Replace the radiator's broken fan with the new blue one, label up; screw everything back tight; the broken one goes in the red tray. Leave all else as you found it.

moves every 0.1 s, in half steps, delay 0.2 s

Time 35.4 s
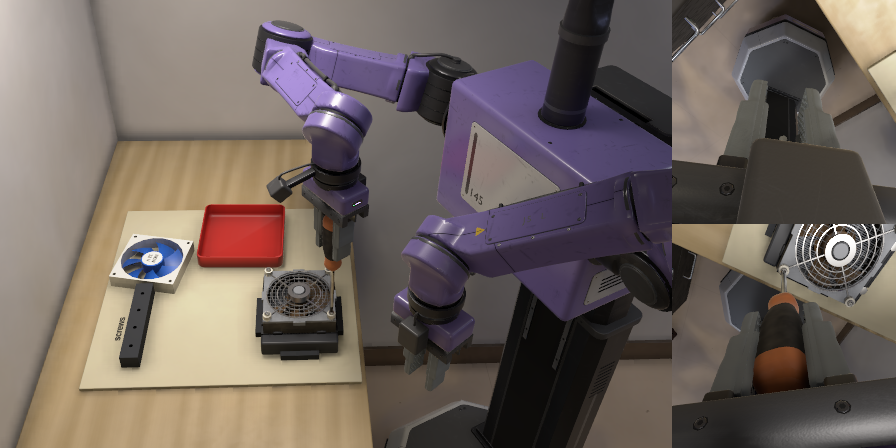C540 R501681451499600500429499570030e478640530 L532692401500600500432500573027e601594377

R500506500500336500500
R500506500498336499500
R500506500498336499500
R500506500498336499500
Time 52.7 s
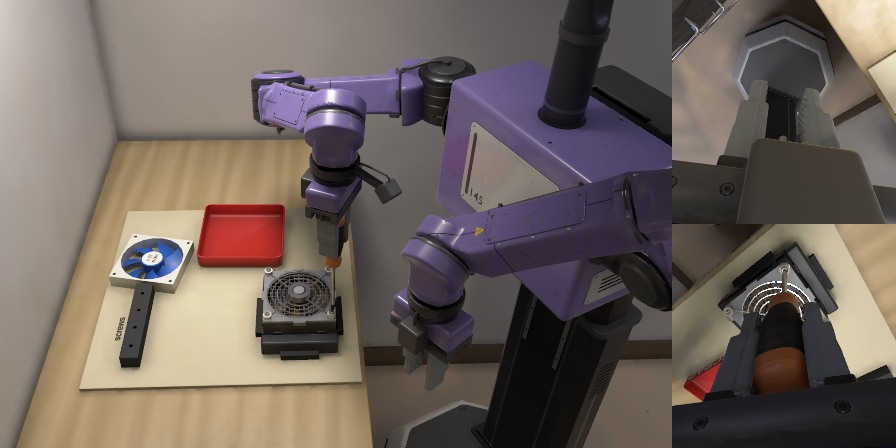C540 R502679451501600500452501412030e477657524 L532692401500600500432500573027e600594377

R500498500499668502500
R500498500500670500500e508434522
R500498500500670500500
R499498502500670500500e513436519
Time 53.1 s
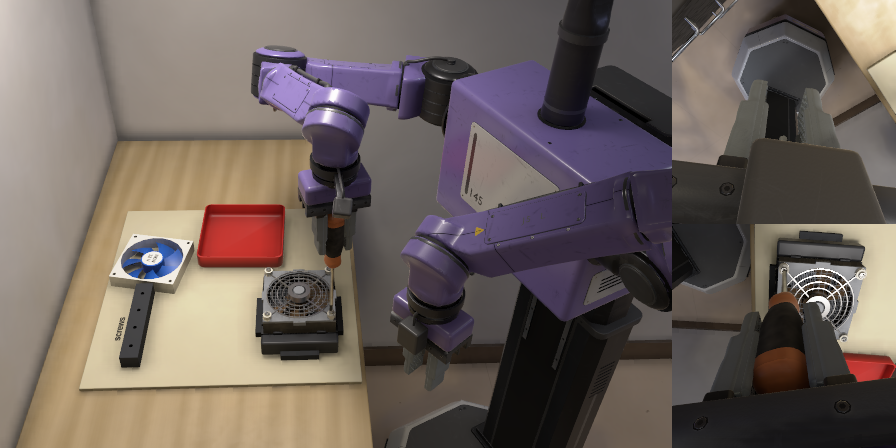C540 R501679451500600500402500481030e477647528 L532692401500600500432500573027e601594377

R499498502500670500500
R499498502499670502500e518436516
R500498500499670502500
R500498500500662500500
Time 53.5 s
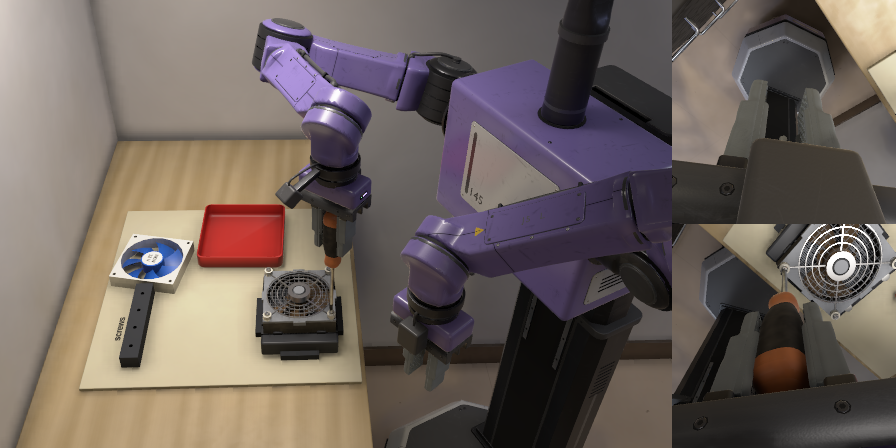C540 R501679451500600500424500565030e479637531 L532692401500600500432500573027e600594377

R500500500500620500500e517454504
R500500500500572500500
hold
hold
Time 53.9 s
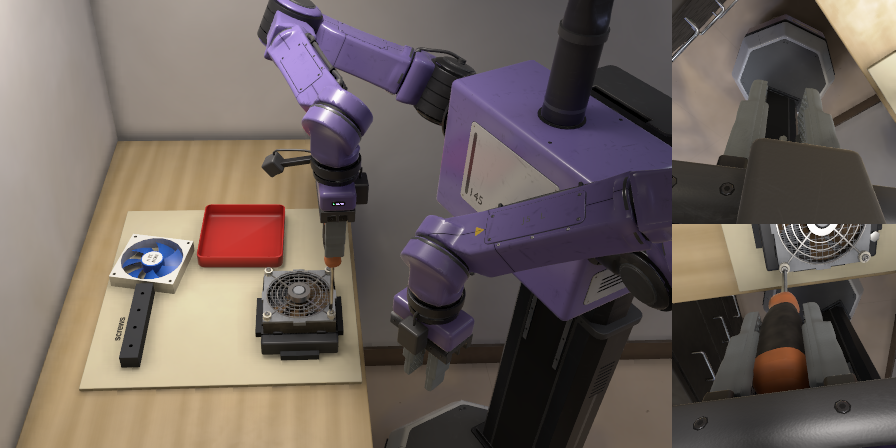C540 R501679451499600500498500600030e482627533 L532692401500600500432500573027e600594377

hold
hold
R500506500
R500512500500492500500
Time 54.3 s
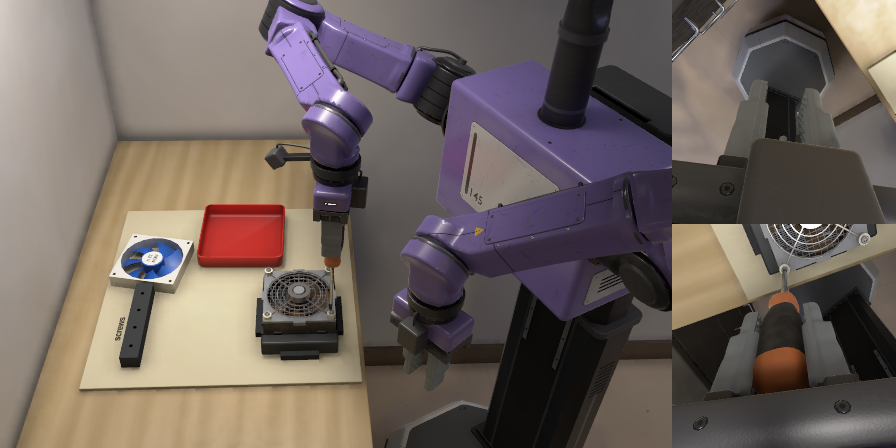C540 R501679451499600500512500599030e483626533 L532692401500600500432500573027e600594377

R500512500500452500500
R500508500500406500500e484542494
R500506500502366501500e480556493
R497506500500348500500
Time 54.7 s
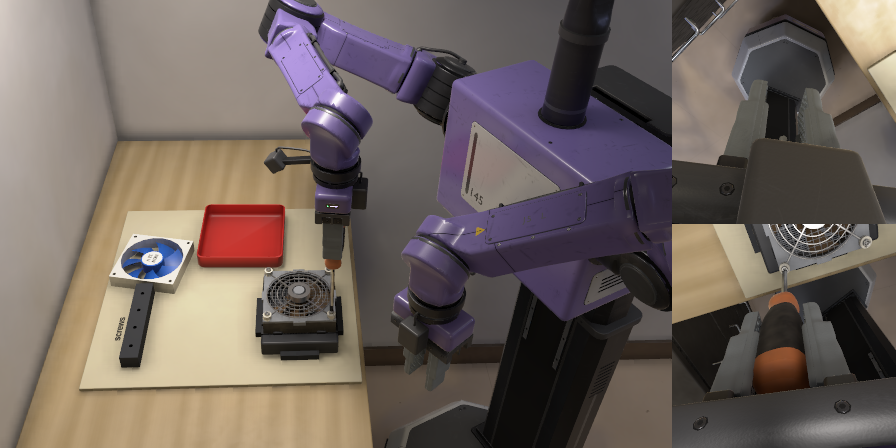C540 R502680451499600500502500600030e482627533 L533692401500600500432500573027e600594377

R497506500500340500500
R497506500500338500500e482570490
R499506502497336500500
R499506502497336500500
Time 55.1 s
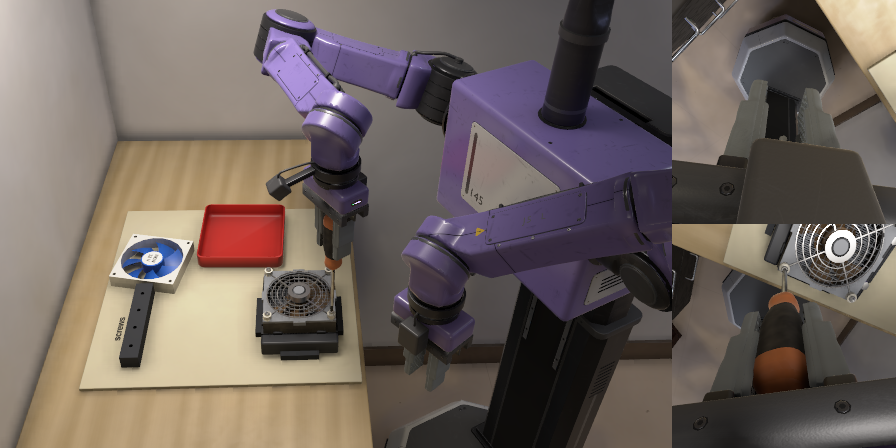C540 R502680451500600500431500573030e480635531 L533692401500600500432500573027e600594377

R497506500498338499500e489572488
R498506499498338499500
R498506499500338500500e494574476
R500502497498344499500
